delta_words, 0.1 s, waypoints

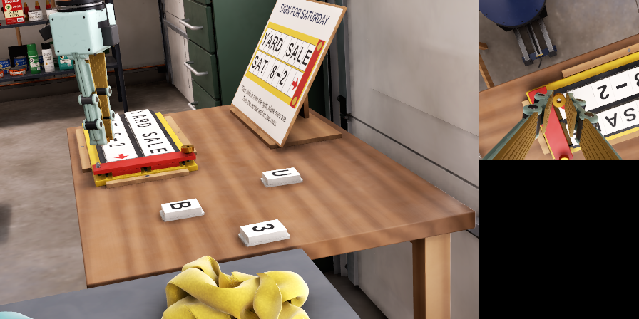R -307 366 1409, 1 100 2, 23 -2 97, 25. Camera 456, -3 30 95, 100 9 0

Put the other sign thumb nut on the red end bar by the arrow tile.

R left 10 near 21 tipnear 1 ccw 10 close 25
